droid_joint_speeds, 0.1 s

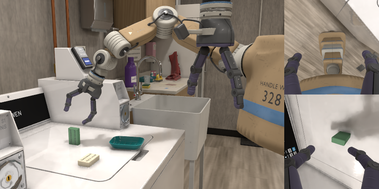R joints -44 139 13 81 -36 11 -10, 529 -561 1034, 44 -24 -87, -62 62 -48, 71, tips 0 -44 146, 0 43 146. L joints 154 -16 -129 77 -36 71 -73, 347 -4 1190, 0 0 -100, 0 -100 0, 126, tips 0 75 146, 0 -74 147. Torso joints 525. Camera 691 425 1286, -40 -90 -18, -92 40 0

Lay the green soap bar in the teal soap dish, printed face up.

[0.08, 0.01, -0.04, 0.06, -0.01, 0.01, 0.02, 0.43, 0.000, 0.000, 0.000, 0.000, 0.000, 0.000, 0.05, 0.00, -0.05, 0.00, 0.12, 0.05, 0.07, 0.00, 0.000, 0.000, 0.000, 0.000, 0.000, 0.000, -0.028]
